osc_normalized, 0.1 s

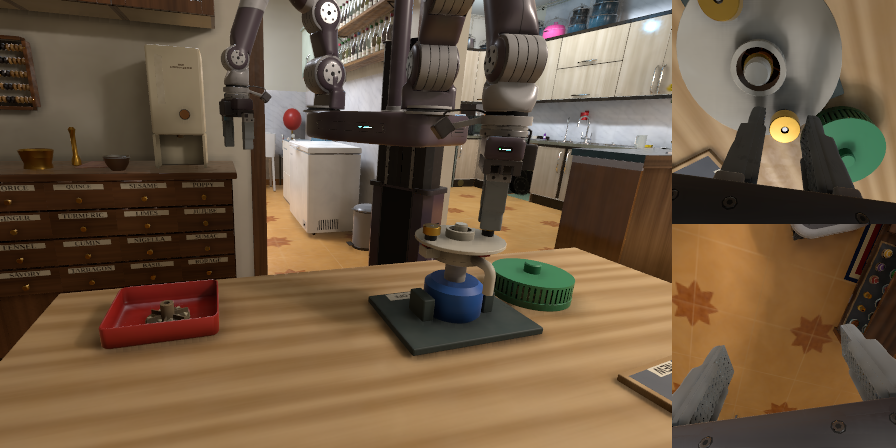R 321 -260 226, 0 0 -100, 0 100 0, 94. L 315 484 165, 0 -1 -100, -87 -49 0, 33. Base. Camera 870 716 305, -67 -69 -27, -72 69 3

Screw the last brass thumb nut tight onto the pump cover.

[0.000, 0.000, 0.000, 0.000, 0.000, 0.000, -1.00, 0.000, 0.000, 0.000, 0.009, -0.007, 0.261, 1.00, 0.000, 0.000, 0.000]
